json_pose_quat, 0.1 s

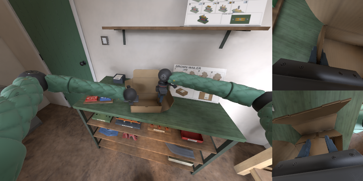R 717 -164 85, 0 0 -100, -100 -2 0, 48. L 723 67 37, 59 2 -81, 3 -100 0, 8. Base. Head 3 35. Camera 148 3 564, 81 4 -58, 5 -100 0
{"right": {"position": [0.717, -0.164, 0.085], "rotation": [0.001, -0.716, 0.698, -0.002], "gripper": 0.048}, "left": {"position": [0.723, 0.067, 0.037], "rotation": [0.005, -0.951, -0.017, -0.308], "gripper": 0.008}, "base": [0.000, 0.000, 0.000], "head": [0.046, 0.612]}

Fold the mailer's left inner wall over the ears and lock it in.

{"right": {"position": [0.716, -0.164, 0.080], "rotation": [0.000, -0.716, 0.698, -0.001]}, "left": {"position": [0.723, 0.067, 0.029], "rotation": [0.004, -0.953, -0.018, -0.303], "gripper": 0.000}, "head": [0.043, 0.612]}
